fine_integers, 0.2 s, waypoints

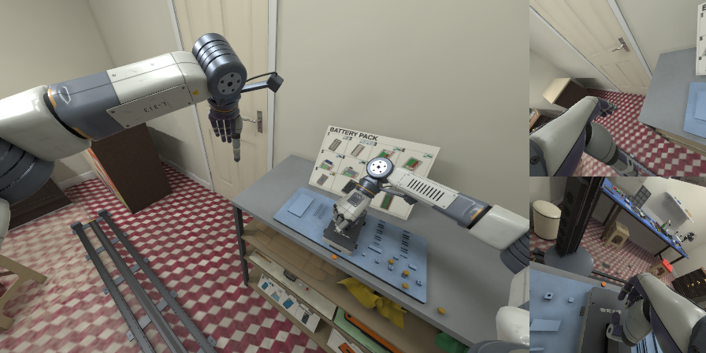R 445 -372 68, 1 0 -100, -32 95 0, 12, tips 17 28 107, 18 67 108, 6 43 74, -10 40 66, -21 39 60. L 589 -40 341, 0 0 -100, -100 0 0, 96, tips 15 12 123, 21 -106 124, 4 -106 125, -13 -107 122, -28 -104 102. Base. Camera 135 -20 560, 79 -18 -58, -23 -97 0
44485,-37200,6757,-5004,30908,8,1242,1722,2757,10667,1759,6657,10794,641,4340,7419,-954,3980,6553,-2150,3924,5985,58892,-3985,34112,-22210,22207,9,9600,1504,1197,12309,2112,-10565,12424,397,-10619,12530,-1256,-10691,12154,-2816,-10438,10222,0,0,0

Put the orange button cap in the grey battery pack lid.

43382,-36135,6757,-10592,29587,-37,1260,1718,2765,10672,1762,6640,10786,639,4342,7431,-956,3994,6533,-2120,3955,5952,58892,-3963,34118,-22215,22213,1,9600,1504,1197,12309,2112,-10565,12424,397,-10619,12530,-1257,-10691,12154,-2817,-10438,10222,1,2,0
